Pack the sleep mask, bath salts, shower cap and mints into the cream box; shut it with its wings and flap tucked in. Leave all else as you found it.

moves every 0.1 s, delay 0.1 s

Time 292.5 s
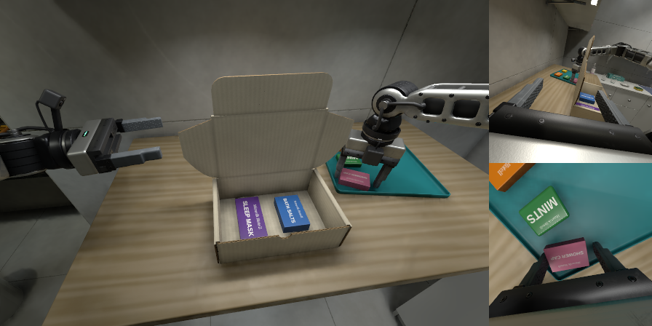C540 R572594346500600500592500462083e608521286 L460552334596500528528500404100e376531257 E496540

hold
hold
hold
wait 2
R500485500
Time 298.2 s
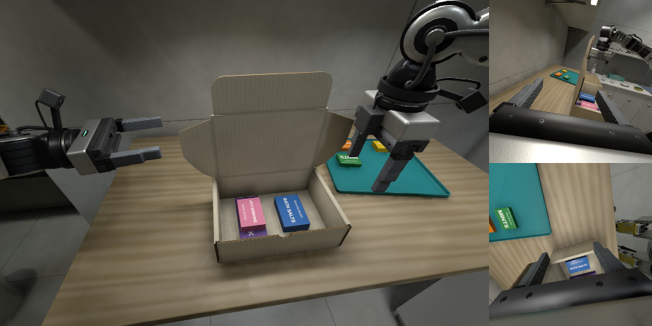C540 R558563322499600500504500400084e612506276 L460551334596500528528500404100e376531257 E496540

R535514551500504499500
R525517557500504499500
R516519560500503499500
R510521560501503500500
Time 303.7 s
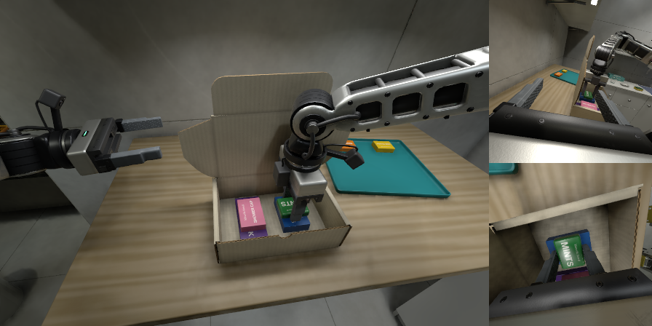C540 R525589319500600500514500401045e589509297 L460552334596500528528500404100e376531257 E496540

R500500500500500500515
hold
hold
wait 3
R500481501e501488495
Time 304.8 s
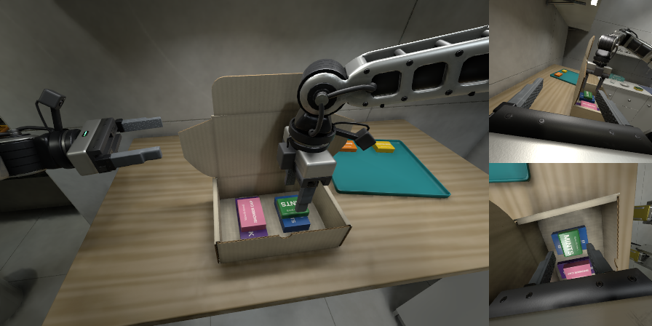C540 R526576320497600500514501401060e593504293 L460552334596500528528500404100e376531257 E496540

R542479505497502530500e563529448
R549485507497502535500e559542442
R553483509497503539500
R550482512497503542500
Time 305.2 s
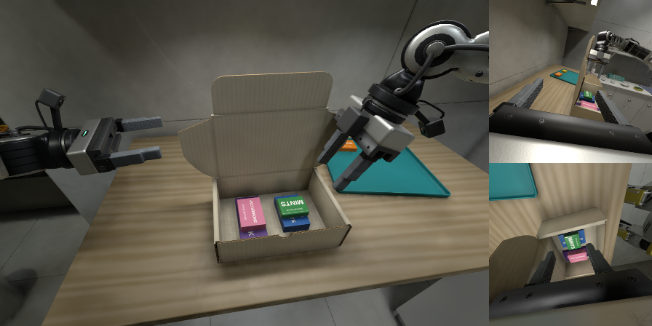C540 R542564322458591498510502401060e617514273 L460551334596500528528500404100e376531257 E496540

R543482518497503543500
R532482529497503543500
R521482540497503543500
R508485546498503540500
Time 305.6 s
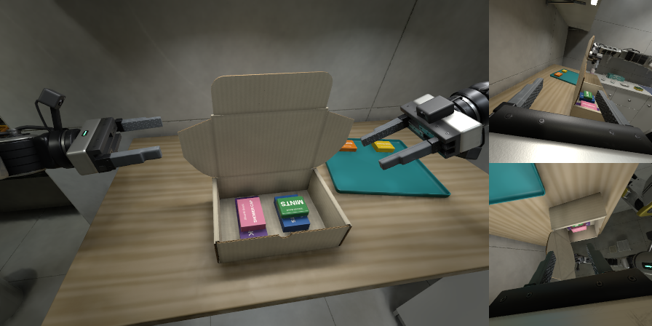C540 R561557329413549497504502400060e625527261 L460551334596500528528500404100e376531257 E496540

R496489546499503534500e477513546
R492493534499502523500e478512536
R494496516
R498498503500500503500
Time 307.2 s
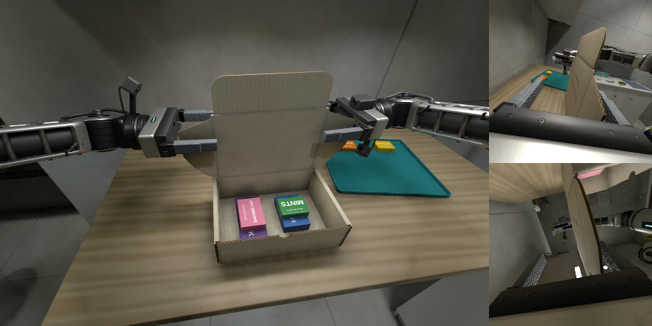C540 R533551344402500479521500402100e606532289 L488551338600500507507500400100e391531279 E496540

R498500481500502500500 L507500482500498500500
R497500479500502500500 L508500481500498500500
R493499479500503500500 L513500481500497500500
R488499479500503500500 L517500482500497500500
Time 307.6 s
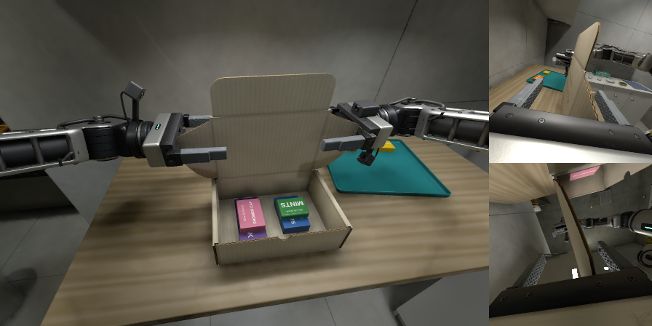C540 R531551337402500482518500402100e612531283 L491551331600500509509500400100e388532276 E496540

R483499481500503500500 L521500485500497500500
R481500484500503500500 L522500489500497500500
R480500488500503500500 L523500493500497500500
R479500491500503500500e500498500 L523500497500496500500e510506510
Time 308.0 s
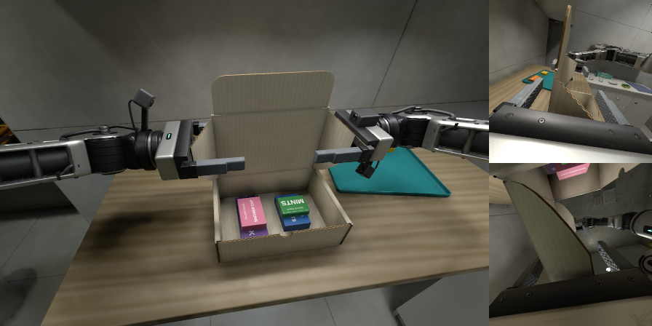C540 R525551329401500486514500401100e616532277 L499551325599500514514500401100e388534276 E496540

R481500498500508500500e501498498 L520500504500492500500e508512507
R484500507500515500500 L515500512500486500500
R490500509500514500500 L507500511500486500500
L502500506
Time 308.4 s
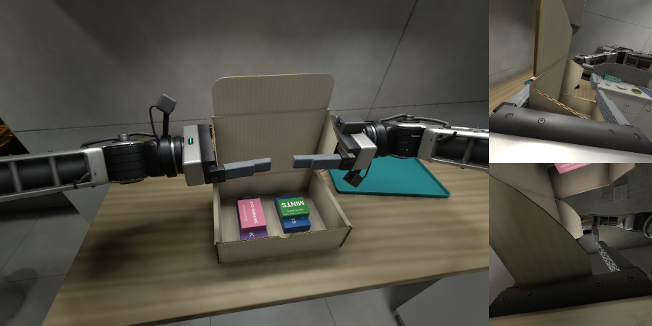C540 R518551328400500498502500400100e617532276 L507551326597500525525500403100e391541279 E496540

R498500501500502500500 L500500502500498500500
L501500501
hold
hold
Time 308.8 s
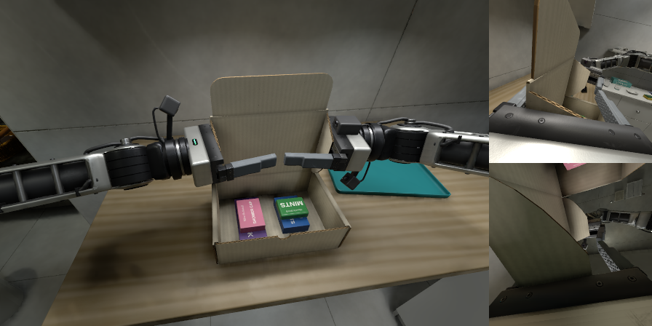C540 R516551329400500505495500400100e618533275 L508551328595500532532500405100e392546278 E496540

R505500497500494500500 L495500495500506500500
R516500493500485500500 L484500488500515500500
R525490495494485499500 L474490488494516499500
R530475500484491498500 L469475492485510497500
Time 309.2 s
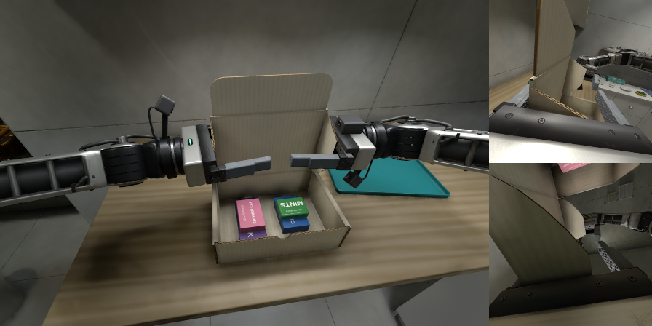C540 R519551328400500495505500400100e617532276 L505551326597500523523500403100e390539278 E496540

R524468504473496497500 L475467497473504496500
R511472507463499496500e499483501 L487471504463501495500e498465494
R502477512458500494500 L496477510457500494500e505468501
R499480514456500494500 L498480513456500494500e509472504
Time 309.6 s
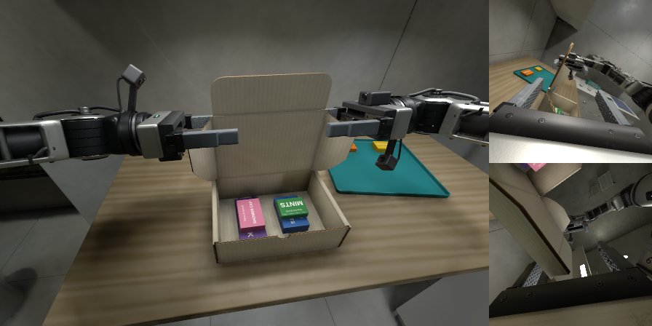C540 R528540329401500487512464407100e618527275 L495540325599500514513464408100e386523273 E496540

R498484515455500494500 L498484515456500494500e511474505
R497489517455500494500 L498489517455500494500
R497495519455500494500 L497495519455500493500
R497499519455500494500 L497499520455500493500
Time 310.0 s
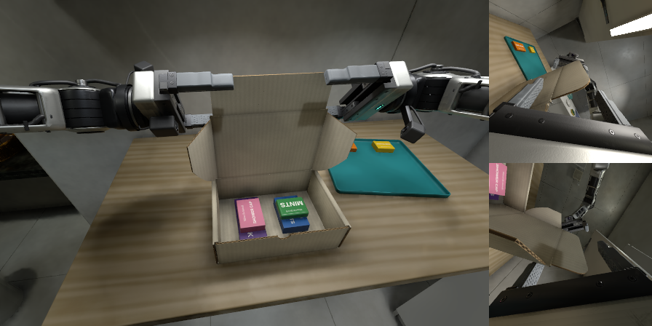C540 R528533335401500486507415448100e614520279 L495533331599501513507415449100e390512275 E496540

R498507512466500495500e490494510 L498507512466500495500e510493507
R500518500484500498500e498500502 L500517499484500498500e503502504
R503519484506501501500 L502519484507500501500
R505512469526501504500 L505513470527500504500
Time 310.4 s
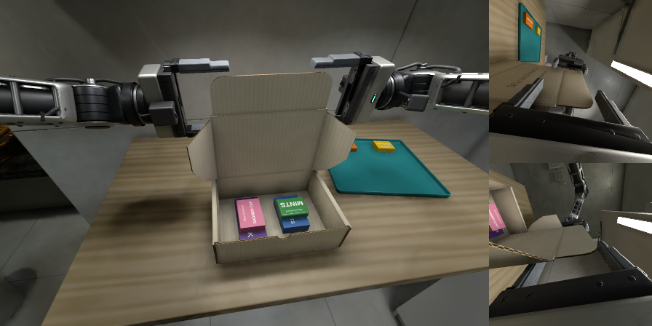C540 R527536340401500486501400493100e610518284 L494536335599500513501400493100e394510278 E496540

R506515464539500504500 L505514464539499507500
R506519468544500504500 L504518468543499508500e481525485
R504526479540500504500 L503526479540499507500e489524492
R502535491533501503500 L501535491532499506500e494527498
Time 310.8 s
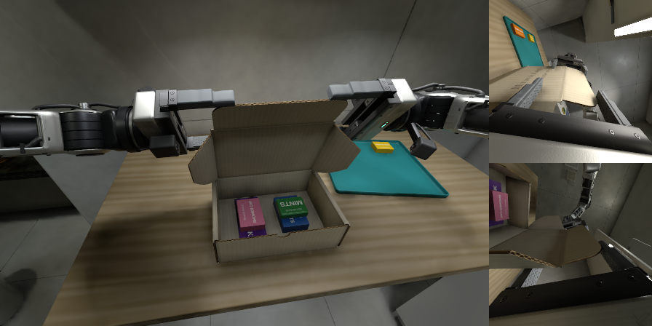C540 R529539326401499486508415448102e619524274 L496539322599499513506415447102e387519274 E496540

R501543505 L499542505
R499549518497500497500 L497548518495499502500
R499547520486500496500 L497546520485499501500
L498541513483499501500
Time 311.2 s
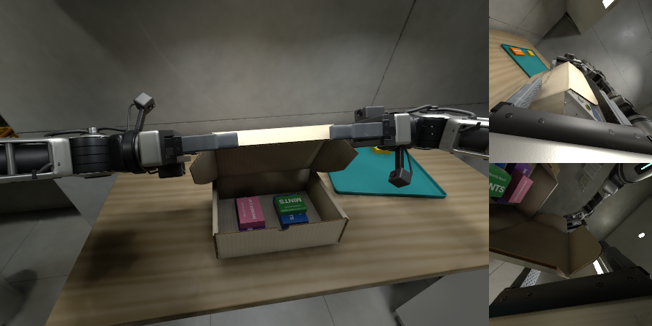C540 R529547327401498486513439422105e618529276 L496547322599497513508439421104e386527276 E496540

R500473499507500503500 L502470500508500498500
hold
hold
L500504502499500500500
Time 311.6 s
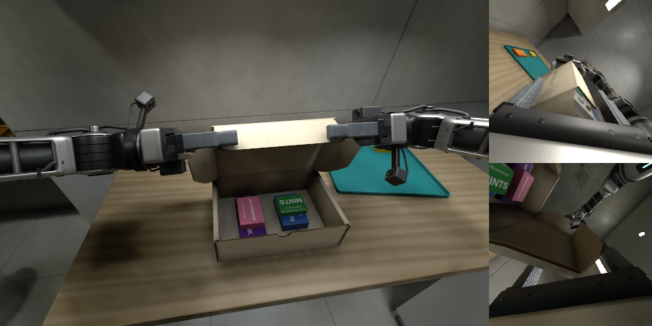C540 R529547326401497486513439422100e618529275 L496546322599497513509439421100e386527275 E496540

L500502501e502497502
hold
hold
hold
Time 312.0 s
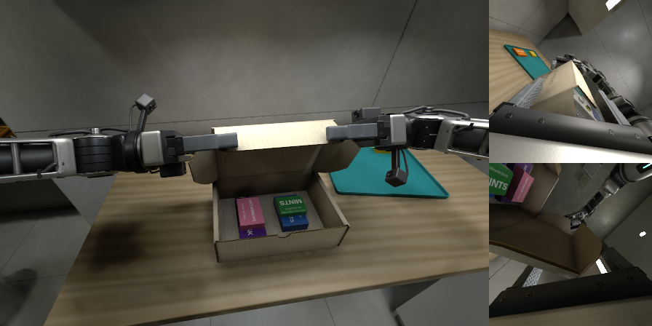C540 R529548326401498486513438423100e618529275 L496548322599497513508439421100e386527274 E496540

hold
R506506499500500499500 L496507498499500501500
R510513499500501498500 L492514497497500502500
R508517502497501497500 L493518500495500502500
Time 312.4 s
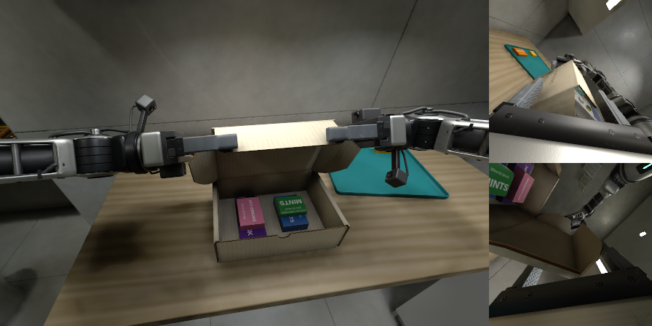C540 R529549326401498486512438423100e618529274 L496549322599498513509438422100e386527274 E496540

R503517505494500498500 L497517504493500501500
R499515507492499499500 L500515507492500499500
R497512507492500499500e493500510 L501512508492500499500e503505504
R497507504495500499500 L501507505495500500500e503501504
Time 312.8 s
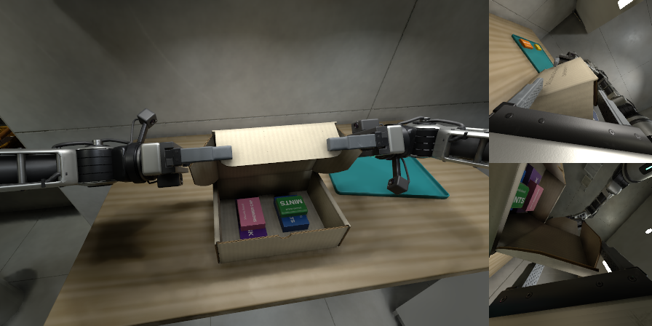C540 R531555328401500486510432427100e618531275 L494555323599500513509431428100e386529274 E496540

Le503498503
R499501500
hold
L501500501
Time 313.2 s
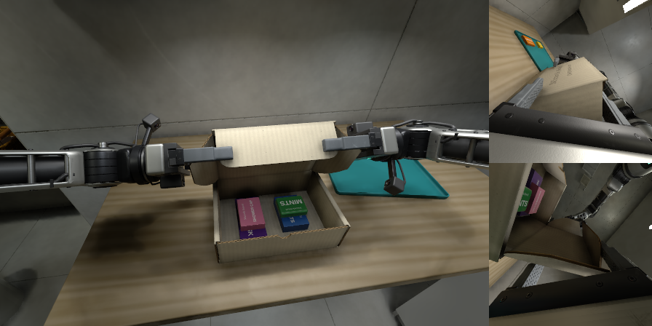C540 R531557329401500486510429430100e616530277 L494557324599500513509428431100e387529276 E496540

R488501499500501499500 L513501503500499500500
R472502498500502498500 L529501505500498501500
R467502497500502498500 L533502505499498502500
R473502497 L526502504499498502500
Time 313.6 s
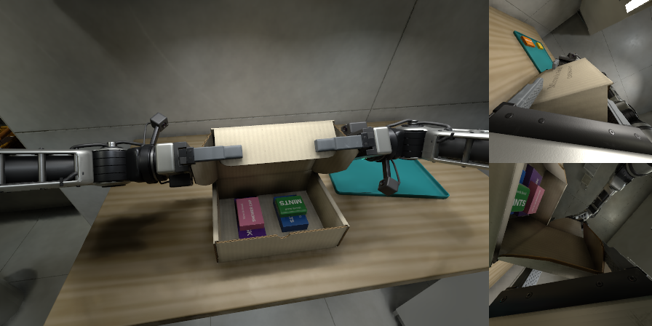C540 R526557329401501488508429430100e615530278 L499557325599501514510428431100e390531279 E496540

R484502498501501499500 L516501502501499501500
R492502498502501500500 L508501500503499501500
R497504494509501501500 L505504494508500501500
R500507489516501502500 L504507488516500502500
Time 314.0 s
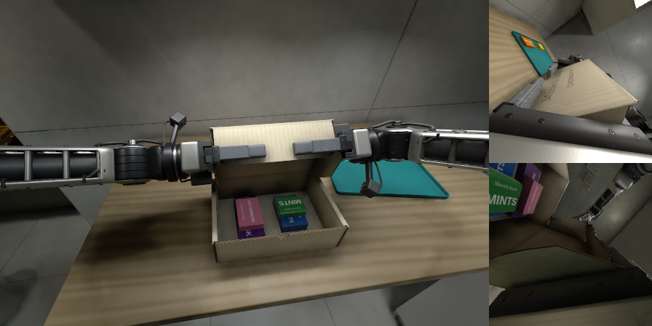C540 R519558327401503489506430429100e614530280 L506558326599502516513430430100e394533282 E496540

R502509487520501502500 L503509486520500503500
R502510487520500503500 L503511487520500503500e496517494
R504511489519500503500 L500511488518500502500e497515494
R507512491517499503500 L497512489517501502500
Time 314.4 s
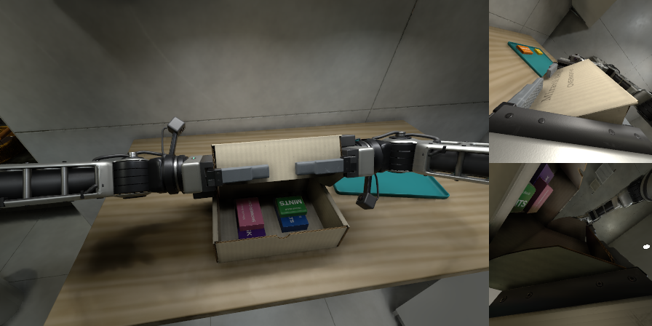C540 R519561322401502489509451413100e617533277 L507561321599501516515451414100e392539280 E496540

R511513493516498503500 L492514489517502502500
R514514495516498503500 L489514490516502502500
R513515496516499503500 L490515492516501502500
R510516496517500502500e502505496 L492516493516500502500
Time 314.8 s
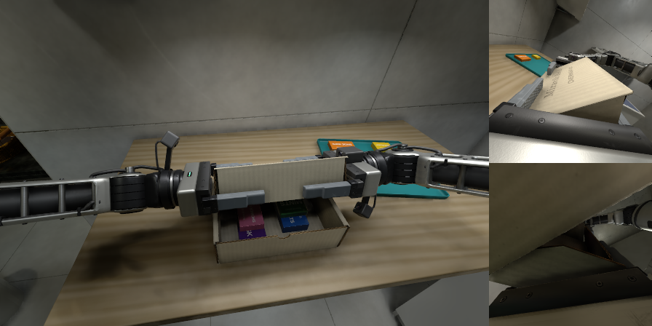C540 R522565319401500486514474404100e618537275 L505565316599500514513474404100e390544277 E496540

R509516497515500502500e501503498 L495516495515500502500
R508515497513500502500 L497515496513500503500
R507513495510500502500 L497514495510500502500
R508511493506500501500 L497511494506500502500
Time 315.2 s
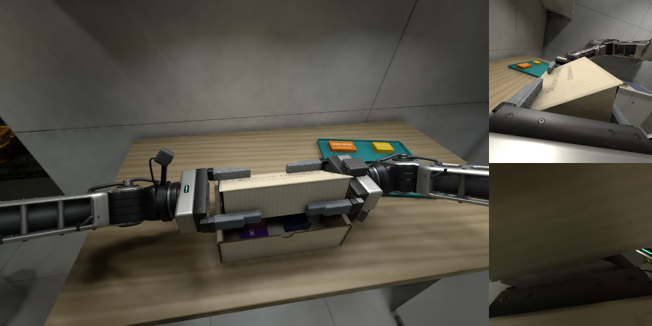C540 R524570317401500486514498401100e618538274 L504570314599499513513498401101e389549274 E496540

R508509492502500500500 L497509492502500502500
R506507492500501500500 L498508491500499501500
R504507492 L499506492
R503505493497501500500 L499505493497500500500
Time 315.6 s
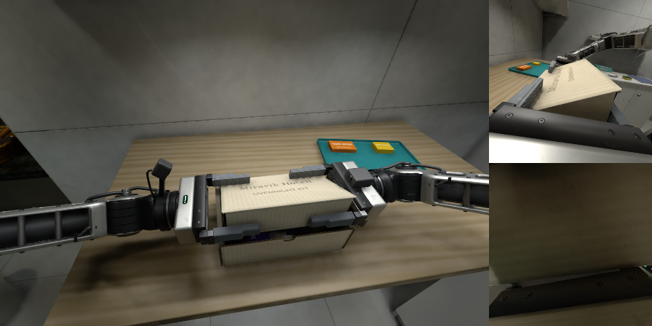C540 R525572313401500486514507401100e619539271 L504572310599499513513506401101e388552272 E496540

R503504496 L499504495
R502504498497500499500
hold
R502503500
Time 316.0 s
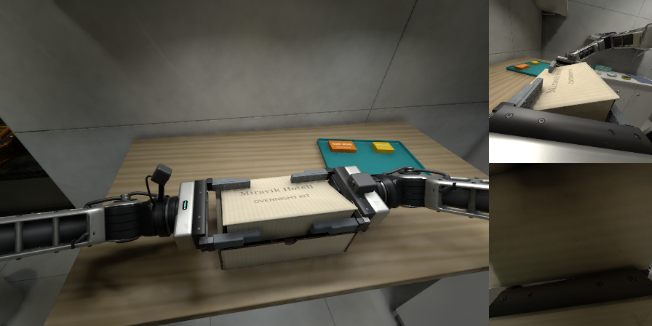C540 R525573312401500486514506401101e620539270 L504573308599500513513505401101e388553271 E496540

hold
R506497492496500499500 L500497491496499500500
R513488480494500499500 L501488479494499500500
R515483468 L503483467
R512485461 L505485459
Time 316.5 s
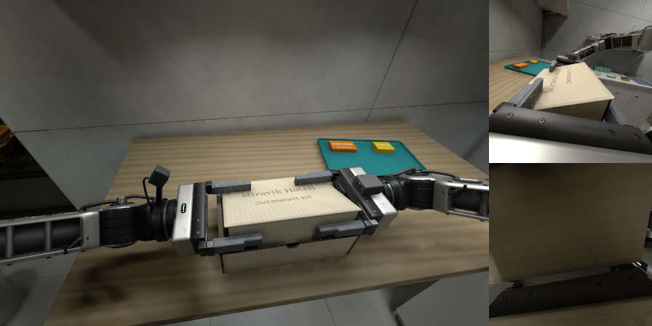C540 R528571307401500486514503401100e623538265 L505571304599500514514502401100e386552269 E496540

R507500467499500500500 L504500466
R503518480 L502518480
R501525491 L501524491
R501520497 L500520497e502508497
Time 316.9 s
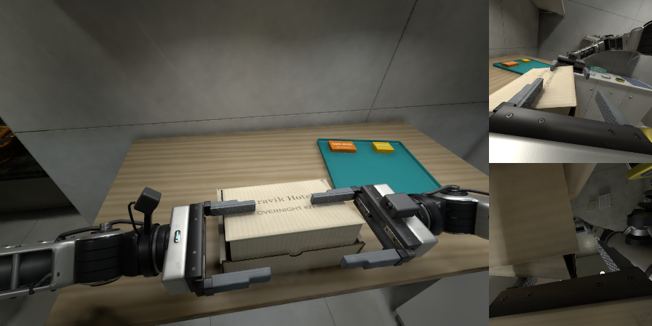C540 R531570295401500487513501401100e627536254 L506570291599500514514500401100e384558262 E496540

R500511499 L500511499
hold
R500502500
hold
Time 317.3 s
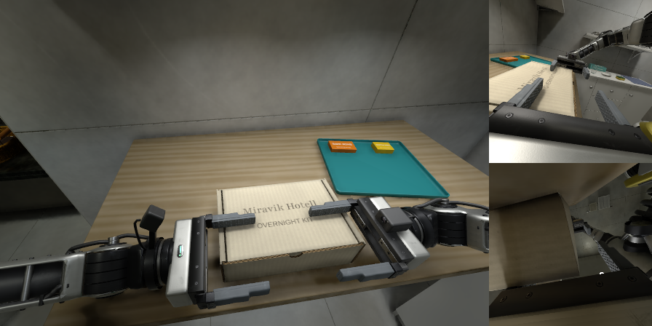C540 R531576294401500486514501401100e626537256 L506576290599500514514501401100e385560261 E496540

R500501500
R504489501 L496489500
R510472501 L490472499
R520460503 L480460497
R530458504 L470458495
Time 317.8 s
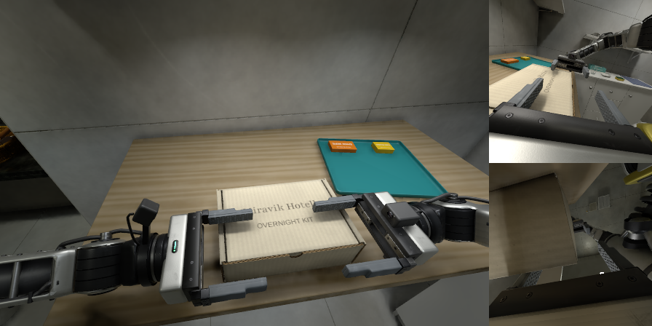C540 R533571294401500486514501401100e627536252 L504570290599500514514500401100e382556261 E496540

R538461505 L462461495
R543465506 L457465494
R542469506 L457469494
R539472505 L461472495
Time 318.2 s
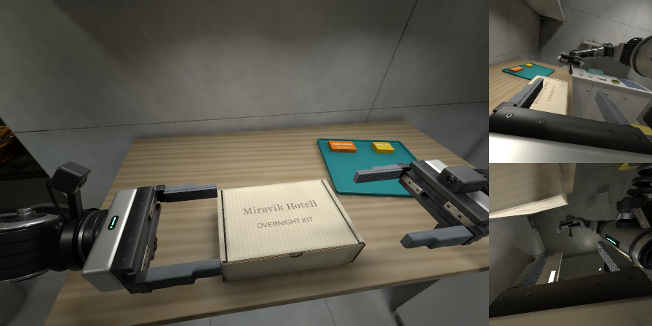C540 R548554296401501486514501401100e629532240 L489554288599500514514500401100e372537247 E496540

R526481504 L474482496
R511492502 L489493498
hold
hold
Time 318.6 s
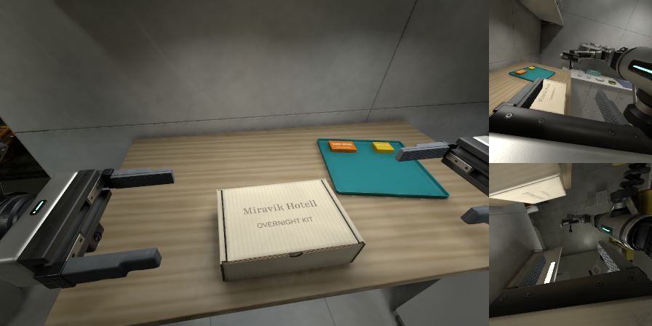C540 R560546298401501486514501401100e629531236 L478546286599500514514500401100e370532232 E496540

hold
hold
hold
R499501500
hold
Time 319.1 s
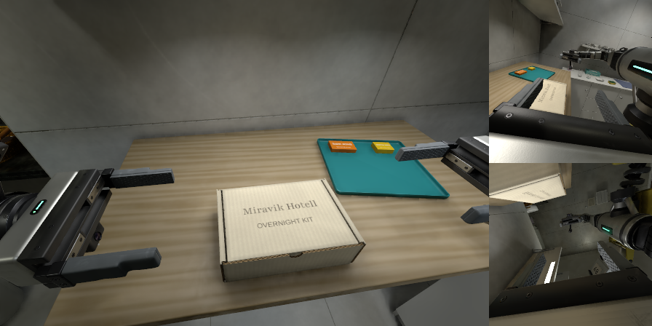C540 R560546298401500486514501401100e629531236 L478546286599500514514500401100e370532232 E496540

hold
hold
hold
hold
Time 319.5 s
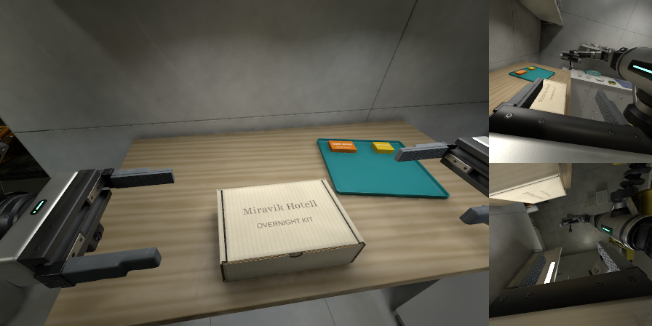C540 R559546298401500486514501401100e629531236 L478546286599500514514500401100e370532232 E496540

hold
hold
hold
hold
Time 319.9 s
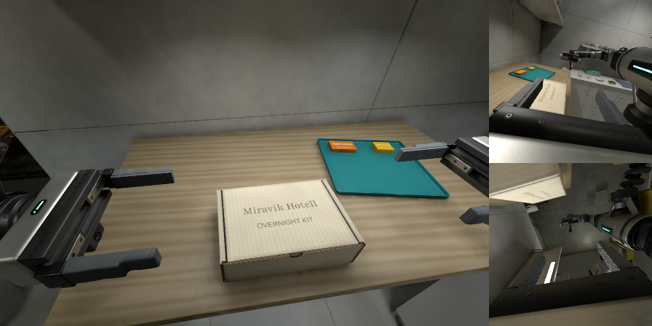C540 R559546298401500486514501401100e629531236 L478546286599500514514500401100e370532232 E496540

done
